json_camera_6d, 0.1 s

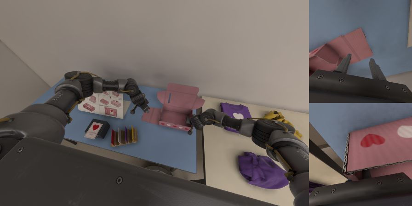R 289 148 838, 12 18 98, -97 -18 15, 9. L -70 48 818, 17 40 90, -62 -67 41, 54. Base. Camera 774, 0 -61 -79
{"right": {"position": [0.289, 0.148, 0.838], "rotation": [-0.203, 0.968, -0.149, -0.972, -0.181, 0.148], "gripper": 0.009}, "left": {"position": [-0.070, 0.048, 0.818], "rotation": [-0.768, 0.627, -0.133, -0.618, -0.670, 0.411], "gripper": 0.054}, "base": [0.000, 0.000, 0.000]}

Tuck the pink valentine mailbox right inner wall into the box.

{"right": {"position": [0.294, 0.153, 0.845], "rotation": [-0.188, 0.975, -0.123, -0.974, -0.168, 0.153], "gripper": 0.000}, "left": {"position": [-0.087, 0.043, 0.828], "rotation": [-0.644, 0.748, -0.160, -0.748, -0.570, 0.340], "gripper": 0.054}, "base": [0.000, 0.000, 0.001]}
